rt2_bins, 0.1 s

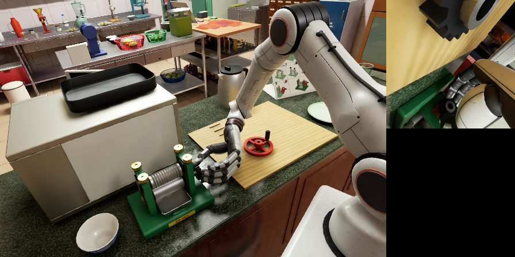R 517 0 68, 35 93 -10, -88 29 -38, 36, tips 22 39 176, 30 95 178, 5 96 179, -18 89 173, -39 92 155. Base. Camera 124 412 626, 58 -59 -56, -75 -66 -9

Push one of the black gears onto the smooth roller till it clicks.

0 129 130 128 128 128 128 215 128 128 128 128 128 128 128 128 128 128 128 128 128 128 128 128 128 128
